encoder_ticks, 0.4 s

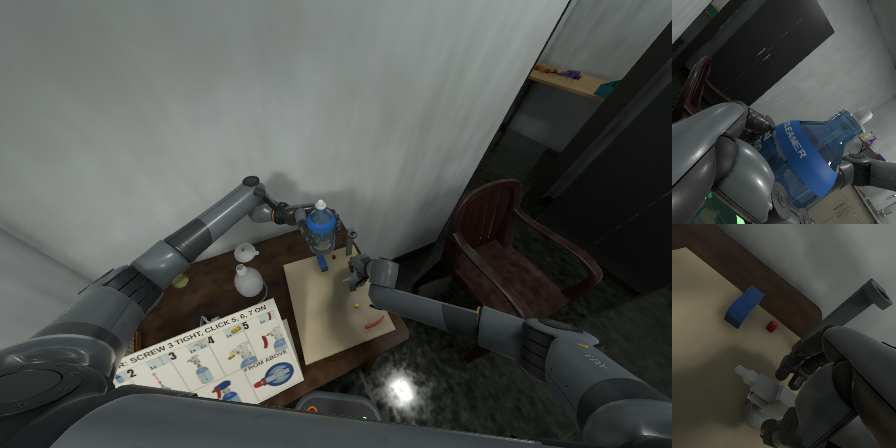R joints 34 34 -77 85 9 -40 62, 534 -31 62, -1 0 -100, 90 43 0, 43, tips 17 17 123, 26 76 124, 6 77 124, -15 76 121. L joints 33 43 -33 78 142 -78 -1, 493 70 356, -75 -66 -3, -66 75 1, 64, tips 17 3 124, 26 -78 125, 6 -78 125, -16 -81 121. Torso joints 821. Base. Head 6 49. Camera 128 8 804, 66 7 -75, 10 -100 0
2433,2431,1176,3012,2152,1596,2752,43,17,17,123,26,76,124,6,77,124,-15,76,121,2428,2539,1673,2940,3663,1162,2034,64,17,3,124,26,-78,125,6,-78,125,-16,-81,121,821,0,0,2048,2113,2601

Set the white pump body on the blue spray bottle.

2433,2432,1176,3013,2151,1596,2753,31,17,23,123,26,70,124,6,68,124,-14,67,121,2428,2540,1673,2942,3663,1163,2034,49,18,-23,126,24,-60,121,6,-68,123,-16,-76,120,821,0,0,2048,2114,2601
